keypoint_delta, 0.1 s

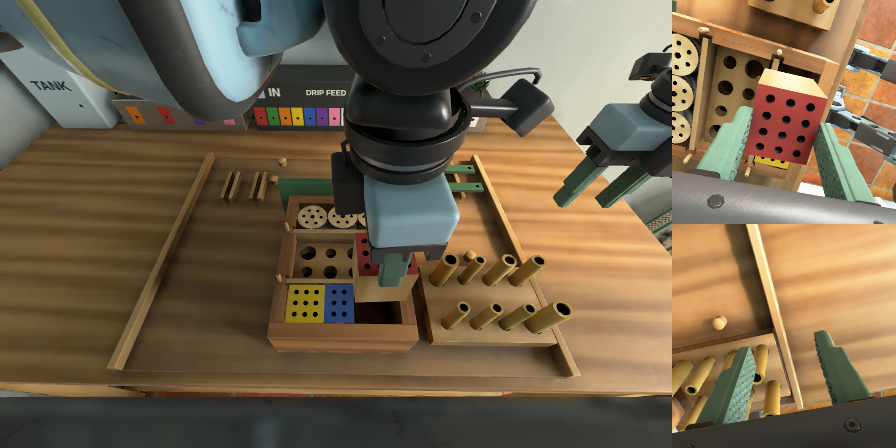R 341 270 251, 0 100 0, 100 0 -2, 49. L 49 231 143, 7 100 1, 4 1 -100, 50. Base. Head 0 53. Camera 436, 0 80 60, 100 0 0

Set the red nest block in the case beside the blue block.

R500500500500501501500501501 L504525490497499506503501487 B500500500
